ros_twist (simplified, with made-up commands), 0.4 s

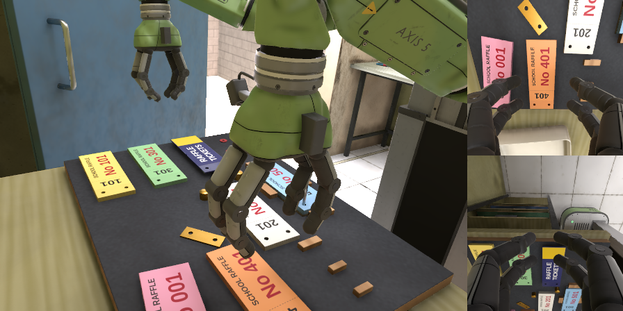R 422 -379 1016, 0 14 -99, -100 -5 0, 23, tips 18 -20 147, 18 20 147, -18 20 147, -18 -20 147. L 478 104 1010, -1 -1 -100, -100 0 1, 65, tips 18 41 147, 18 -40 147, -18 -40 147, -18 41 147. Base. Camera 678 345 1235, -47 -77 -43, -86 50 6

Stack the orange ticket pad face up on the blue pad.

right_twist: {linear: {x: 0.000, y: 0.000, z: 0.000}, angular: {x: 0.00, y: 0.00, z: 0.00}}
right_gripper: {position: 0.023}
right_thumb: {thumb_x: 0.000, thumb_y: 0.000, thumb_z: 0.000}
right_index: {index_x: 0.000, index_y: 0.000, index_z: 0.000}
right_middle: {middle_x: 0.000, middle_y: 0.000, middle_z: 0.000}
right_ring: {ring_x: 0.000, ring_y: 0.000, ring_z: 0.000}
left_twist: {linear: {x: 0.026, y: 0.043, z: -0.092}, angular: {x: 0.00, y: 0.00, z: 0.00}}
left_gripper: {position: 0.065}
left_thumb: {thumb_x: 0.000, thumb_y: 0.000, thumb_z: 0.000}
left_index: {index_x: 0.000, index_y: 0.000, index_z: 0.000}
left_middle: {middle_x: 0.000, middle_y: 0.000, middle_z: 0.000}
left_ring: {ring_x: 0.000, ring_y: 0.000, ring_z: 0.000}
cmd_vel: {linear: {x: 0.000, y: 0.000}, angular: {z: 0.000}}
